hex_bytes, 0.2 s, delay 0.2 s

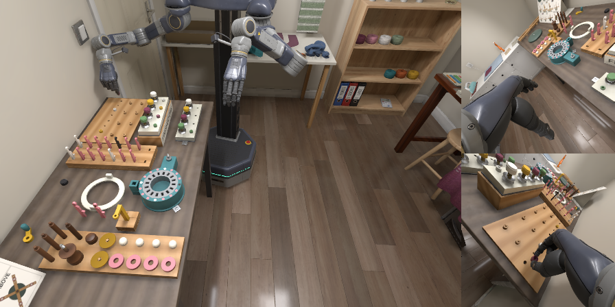R -581 705 1121, 0 100 0, 27 0 -96, 2, tips 15 34 125, 16 59 125, 7 44 66, -10 41 58, -21 41 53. L 6 531 831, 0 100 0, 27 0 96, 96, tips 15 12 123, 21 -106 124, 4 -106 125, -13 -107 122, -28 -104 102. Base. Camera 1629, 1 72 69, 100 -1 0

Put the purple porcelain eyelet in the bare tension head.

9008E765B8007FD79EFFF800800800800800800800800800800800800800800800800800800800800800000800800800800800800800800800800800800800800800800800800
